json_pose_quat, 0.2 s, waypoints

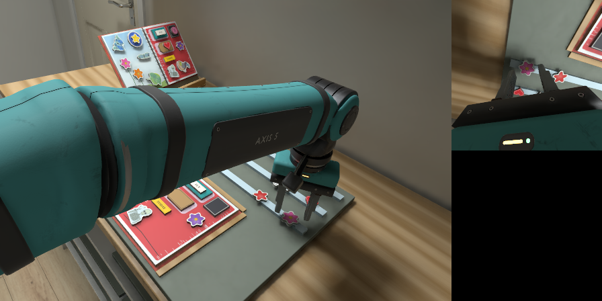R 774 -45 55, 0 0 -100, -42 91 -1, 46. Camera 345 -199 492, 64 50 -59, 66 -74 9
{"arm": {"position": [0.774, -0.045, 0.055], "rotation": [0.002, -0.214, 0.977, -0.003], "gripper": 0.046}}

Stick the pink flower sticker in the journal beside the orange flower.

{"arm": {"position": [0.774, -0.045, 0.037], "rotation": [0.000, -0.222, 0.975, -0.001], "gripper": 0.006}}
